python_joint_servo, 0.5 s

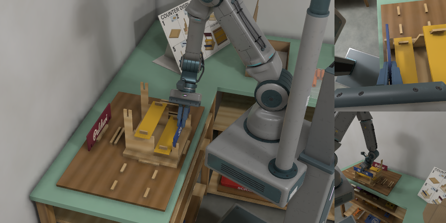R joints -19 31 -18 139 63 45 -170, 341 122 139, -21 49 -85, 92 38 0, 5. Torso joints 562. Base. Camera -426 1151 1170, 50 -62 -61, -77 -63 1
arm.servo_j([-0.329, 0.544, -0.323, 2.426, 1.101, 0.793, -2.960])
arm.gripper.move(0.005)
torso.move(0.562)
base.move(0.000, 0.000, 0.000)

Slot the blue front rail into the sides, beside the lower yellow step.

arm.servo_j([-0.311, 0.584, -0.303, 2.424, 1.141, 0.775, -3.009])
arm.gripper.move(0.000)
